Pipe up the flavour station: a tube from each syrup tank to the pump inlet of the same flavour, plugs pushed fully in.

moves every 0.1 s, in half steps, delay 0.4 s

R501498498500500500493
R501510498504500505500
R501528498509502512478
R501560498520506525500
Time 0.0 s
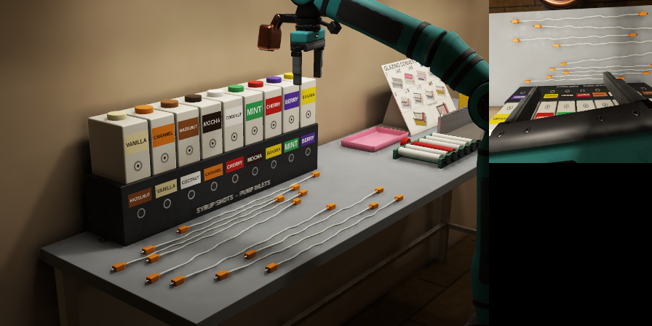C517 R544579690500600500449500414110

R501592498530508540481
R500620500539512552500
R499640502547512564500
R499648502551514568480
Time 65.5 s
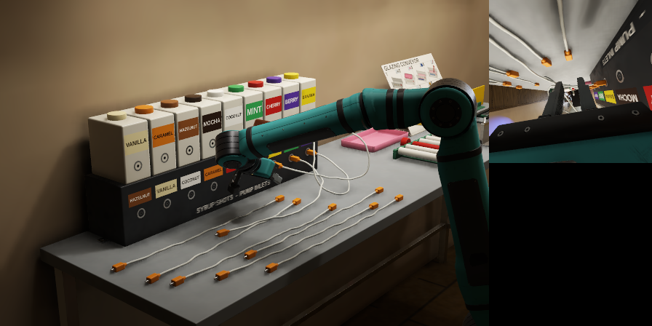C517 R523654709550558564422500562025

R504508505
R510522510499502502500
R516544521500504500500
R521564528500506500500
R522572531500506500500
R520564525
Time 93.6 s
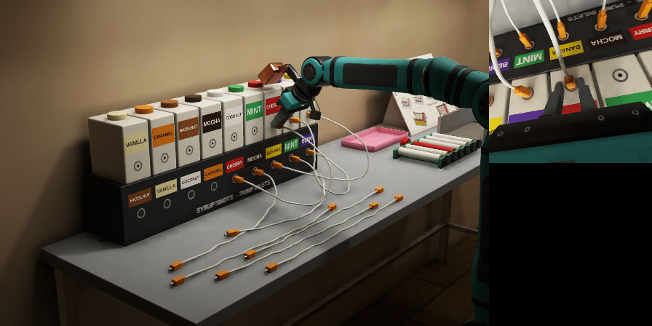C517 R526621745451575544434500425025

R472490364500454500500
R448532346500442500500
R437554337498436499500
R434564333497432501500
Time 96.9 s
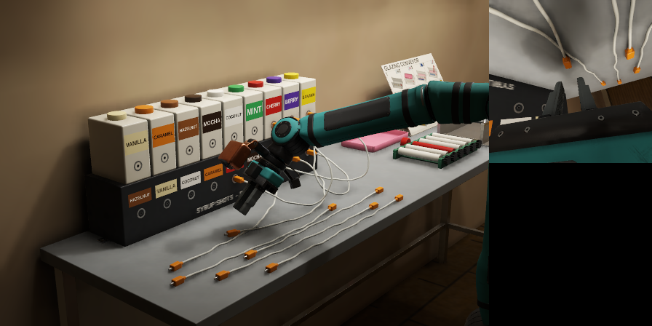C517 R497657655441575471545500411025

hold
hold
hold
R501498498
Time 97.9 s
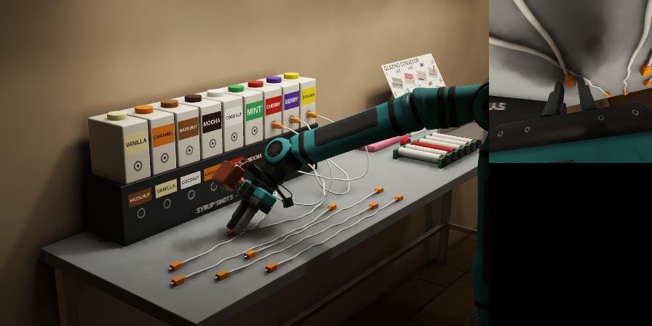C517 R493669653442575470546500411025

hold
R501496498500500500493
R501496498500500500493
R501496498500500500493
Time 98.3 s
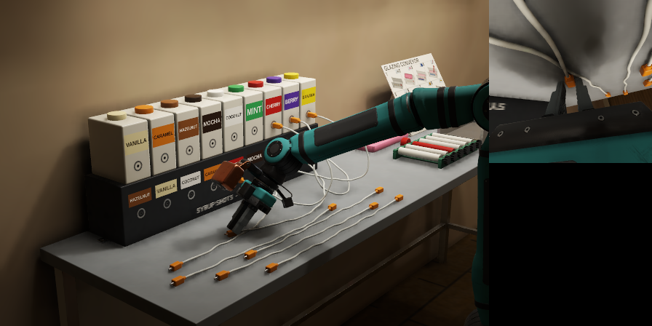C517 R493669653442576470546500411019

R503498499
hold
hold
hold
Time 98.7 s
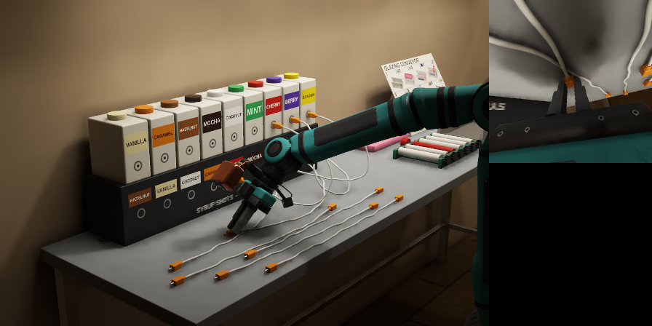C517 R493669653442576470546500411014

hold
R508478502
R514456508500502500500
R525422526500510500500
R537398549500520500500
R546392589502542501500
R554396623502562501500
R561402648502578501500
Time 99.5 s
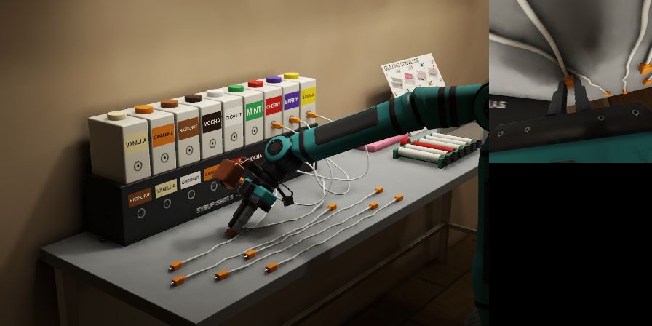C517 R493667654442576470546500411014

R563406660502586501500
R565408664502590501500
R567406665502592501500
R569406664502592501500
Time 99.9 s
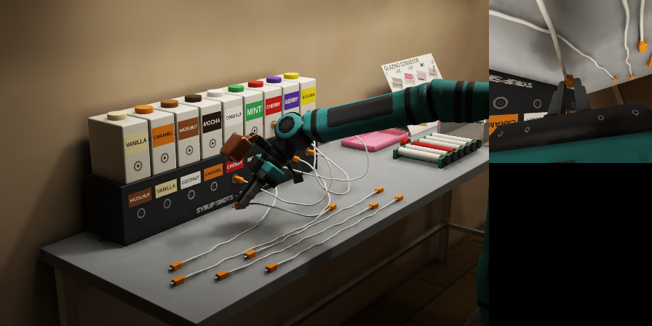C517 R500650668437576483525500403014

R569408664503590499500
R559416658503582499500
R541426646503572499500
R512448615504550500500
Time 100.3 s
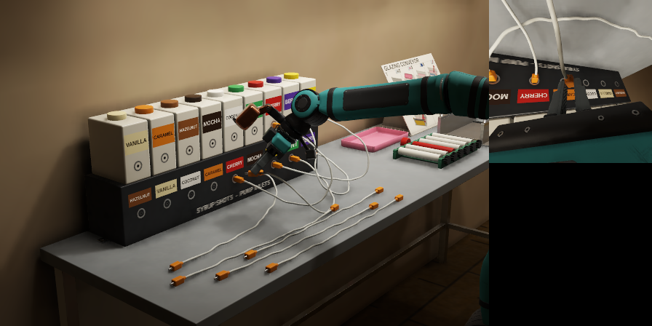C517 R508638689435576509484499401014

R490470582
R483486546
hold
hold
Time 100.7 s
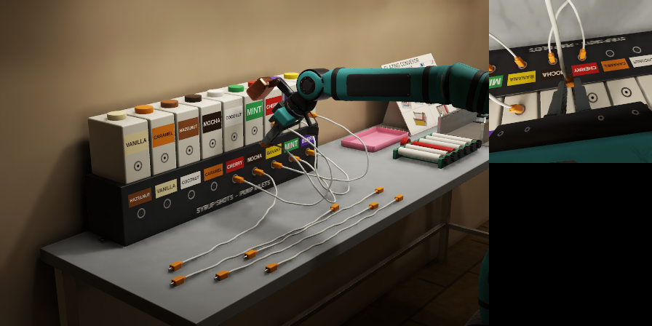C517 R517625714446576536444499417014

hold
hold
hold
R493498505
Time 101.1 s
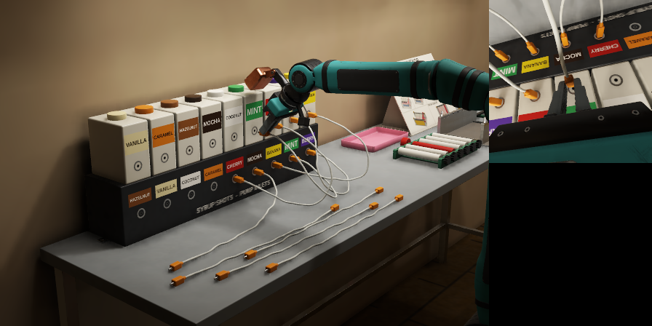C517 R516621724451575544434500425014

R485496510
R479496516
R478496518
R478496518
R477498519
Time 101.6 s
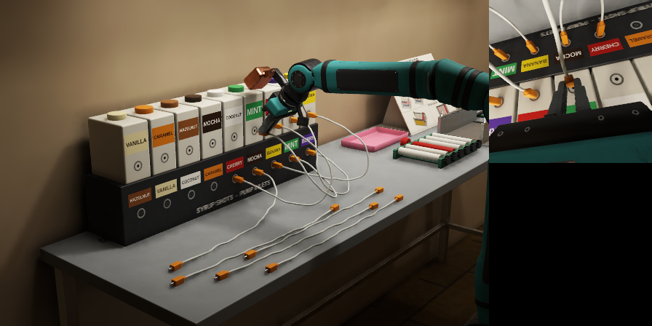C517 R515621725451575544434500425014

R477498519
R480498519
R485500514502500504500
R485500514
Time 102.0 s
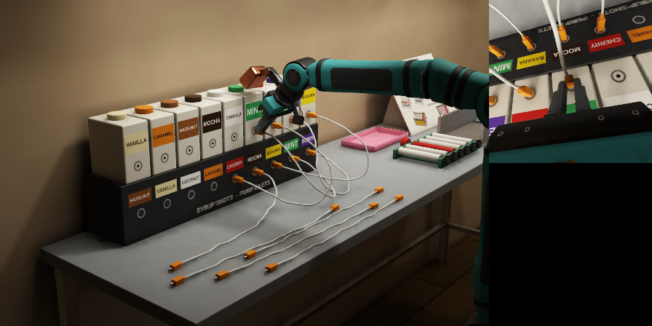C517 R512621727452576543434500425014

hold
hold
hold
hold
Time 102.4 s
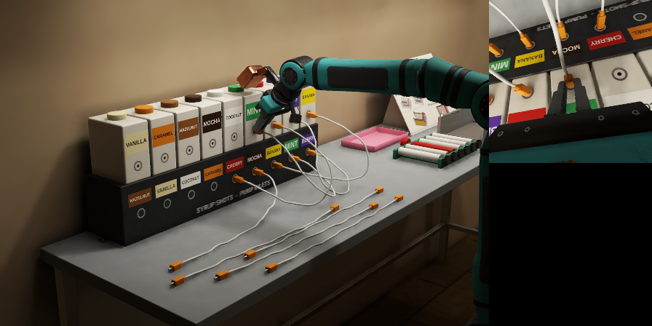C517 R511621728452577543434500425014

R496500502
R504500498
R505500496
hold
hold
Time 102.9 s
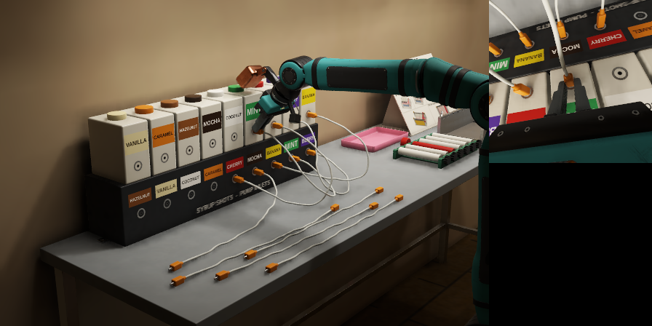C517 R510621729452577543434500425014

hold
R503500499500500500511
R503496499
R513486489
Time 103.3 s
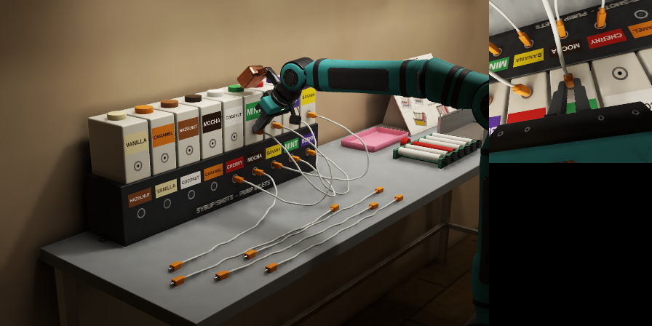C517 R510621729451575544434500425014

R522470473500498500500
R524464438499490502500
R515466402501480503500
R490486365500468504500
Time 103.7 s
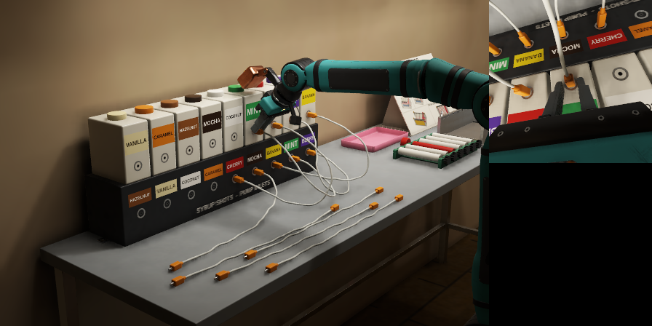C517 R511621729451575544434500425025

R467506340499456506500
R451524329498448508500
R445532323498442511500
R445534319498440511500
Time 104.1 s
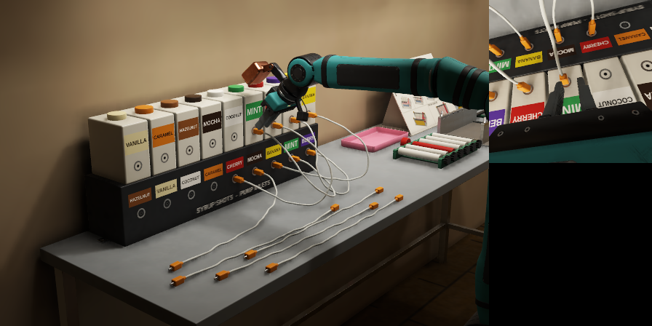C517 R513616719448575541438500421025

R444534316498438511500
R444534316498438511500
R444536316498436511500
R444536316498436511500
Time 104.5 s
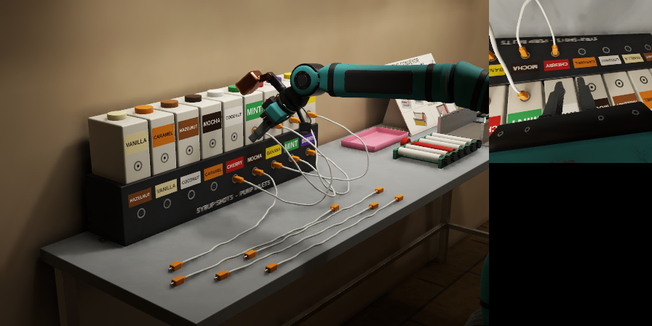C517 R507620693436573525461498408025

R447536315497436510500
R448534313496436511500
R450534314496436511500
R450534314496436511500
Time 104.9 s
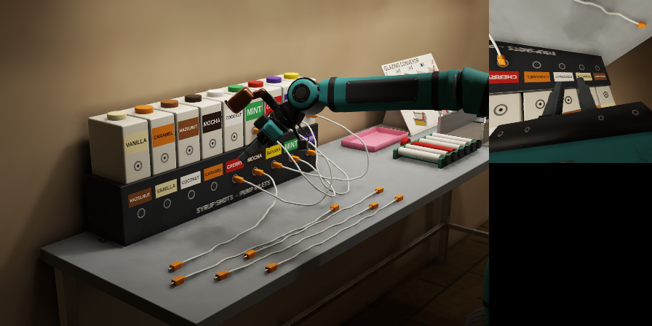C517 R498626665428569503493497400025

R451534315497438510500
R453536316497438510500
R453536316498440511500
R451540320497440510500
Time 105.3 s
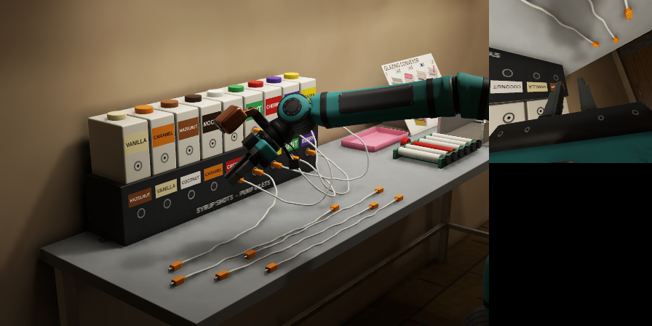C517 R490631637427565478526497404025

R449546332497444510500
R439566382498456508500
R436584435497470505500
R441584482
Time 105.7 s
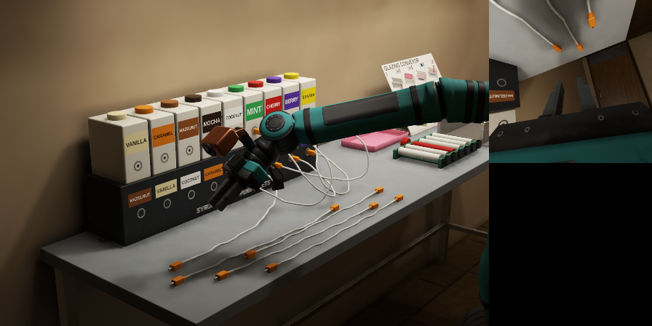C517 R483637609435562456555499417025

R455570506
R473542510
hold
hold
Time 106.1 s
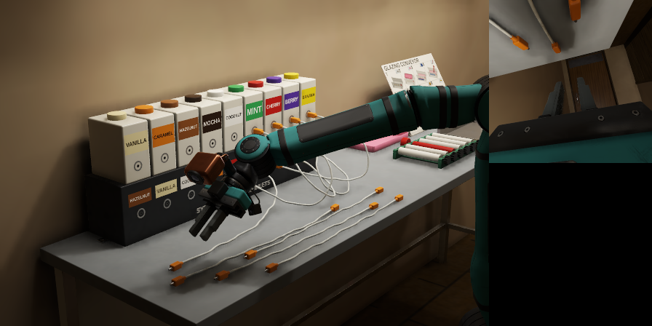C517 R472649591445559441573500432025

hold
hold
hold
R497512498
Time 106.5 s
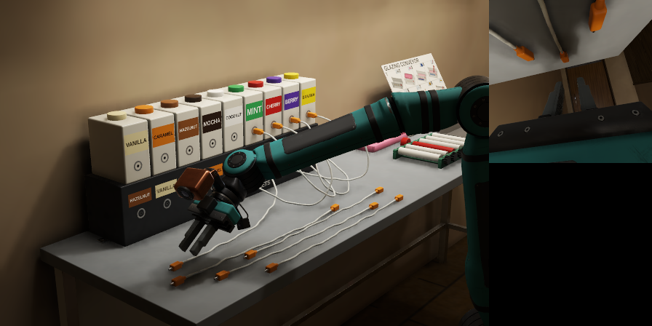C517 R469655592446559440574500433025

R490530494500498500500
R482554487
R478566483
R479566481
R484556484
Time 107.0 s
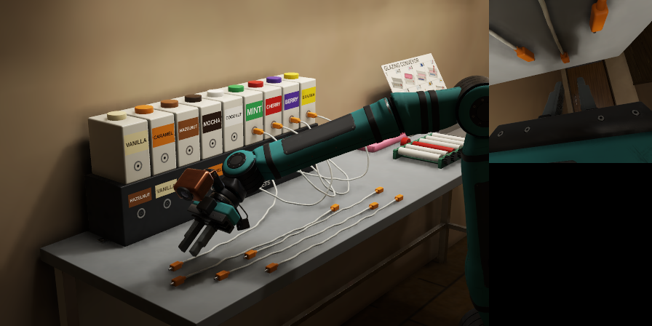C517 R469655592445559440574500433025

R491534488
R497516494
hold
R502500501500500500475
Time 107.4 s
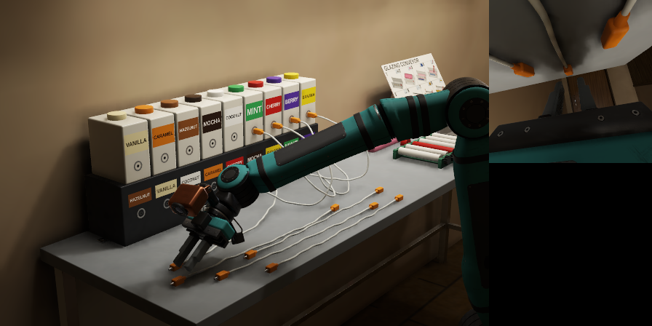C517 R465664589446559440575500433025

R502498501
hold
hold
hold
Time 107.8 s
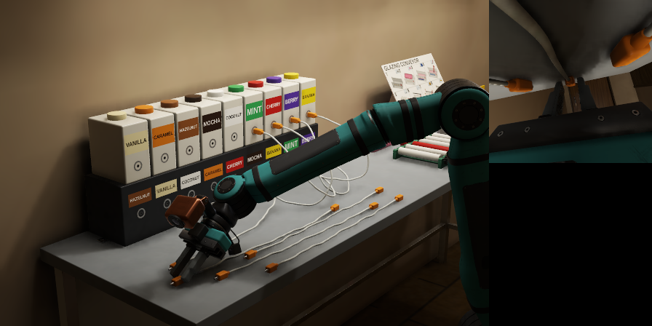C517 R464669588446559440574500433025

hold
R507478504
R511458513
R517430535502510501500
R521418563501524503500
R522428602501550503500
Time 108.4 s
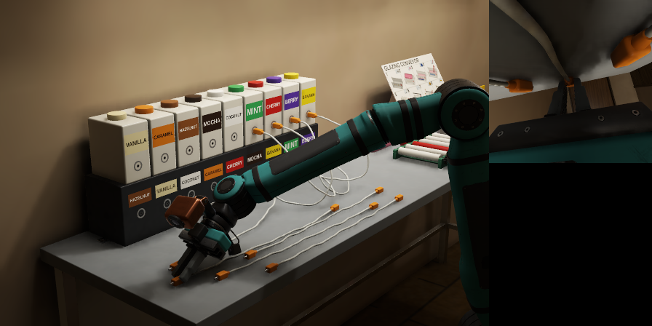C517 R464669588446559440574500433014

R522450635501572503500
R521472657501586503500
R520484662501592503500
R520488643501582503500
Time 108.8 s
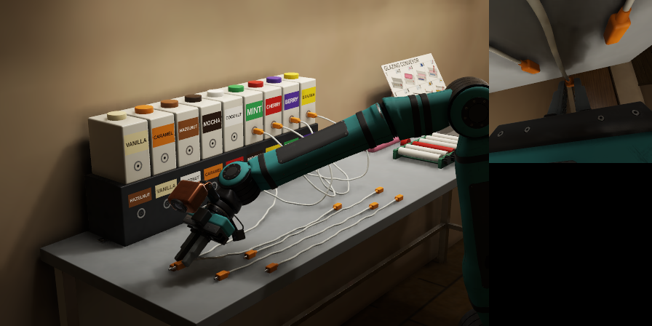C517 R466660594442559443570500429014

R517490616502570504500
R514492596502558504500
R513492586502552504500
R514492577501546503500
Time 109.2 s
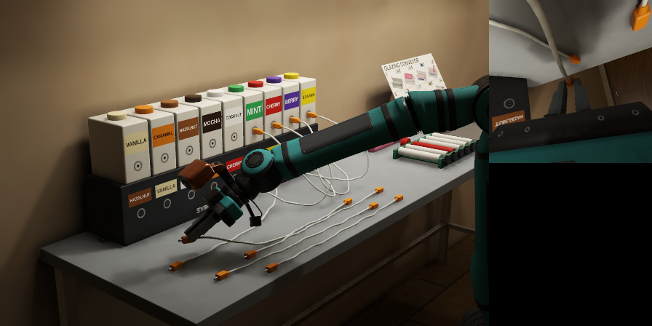C517 R468656617424558473534500406014

R513492570501542503500
R512492564501538503500
R513494563501536503500
R511494562502536501500
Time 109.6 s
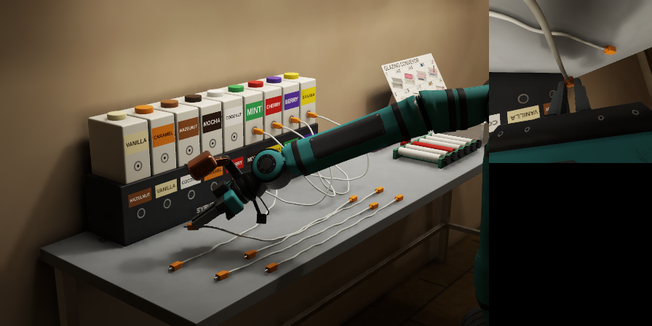C517 R470655633418558501500501400014

R513494565502538501500
R516492573502544501500
R518490584501548503500
R520490590501552503500
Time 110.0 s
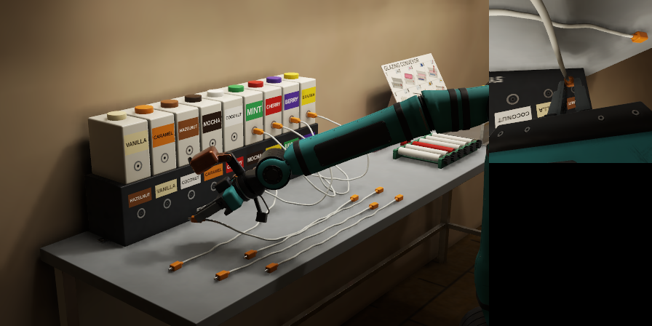C517 R472654642419557515482500402014

R516490604501556503500
R510490619501558503500
R495490613501548503500
R482492589502532501500
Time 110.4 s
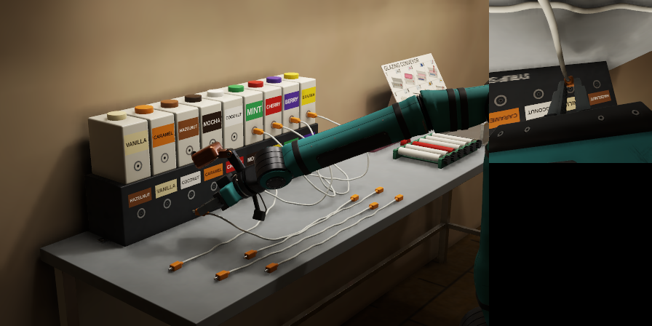C517 R474654653424557532461500408014

R478496554
R484498528
hold
hold
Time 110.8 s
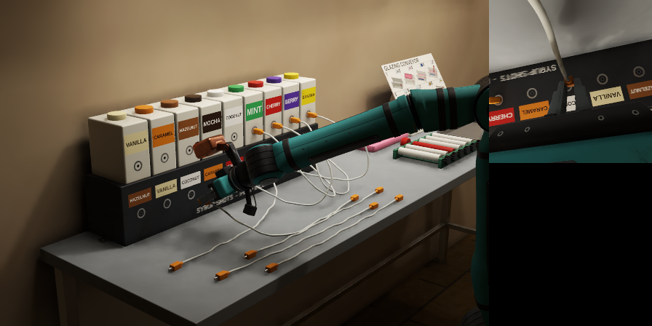C517 R474653670435556552437499422014

hold
R494500506
R489500512
R481500517
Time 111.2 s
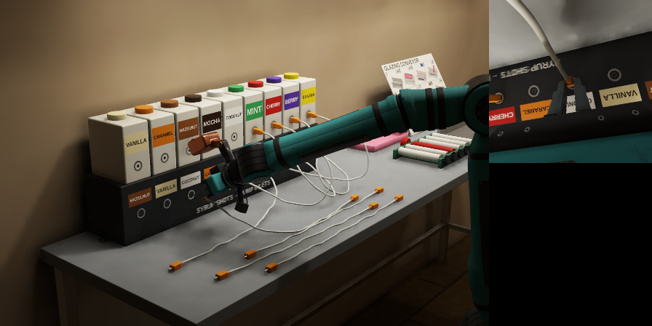C517 R472652675438556555434500425014

R479498520
R479498520
R478498522
R478498522
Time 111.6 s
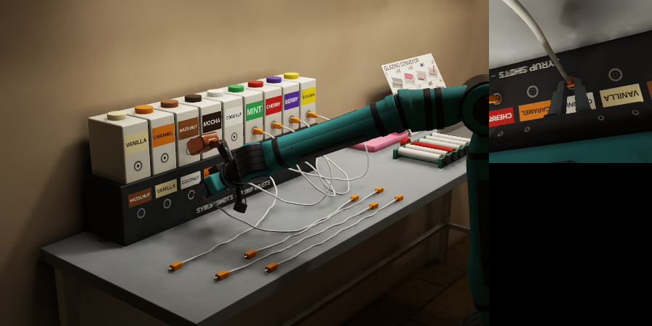C517 R470653676438556555434500425014

R480498519
R484498516
hold
hold
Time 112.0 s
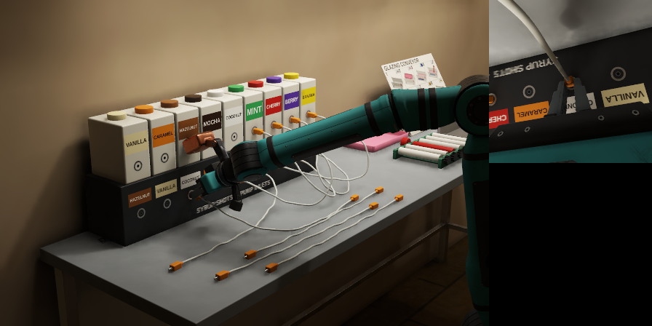C517 R468653678438557555434500425014

hold
hold
R489500512
R490500510
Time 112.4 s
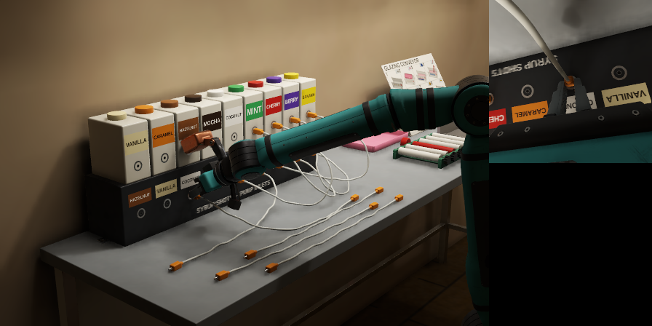C517 R467652679439557555434500425014

R498500503
R504500498
R506500497
R506500497
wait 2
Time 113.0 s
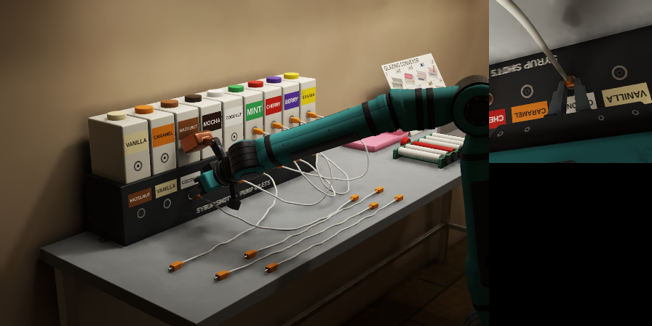C517 R467652679439557555434500425014

R504500500498500499511
R503496499
R510482494
R520460486500502500500
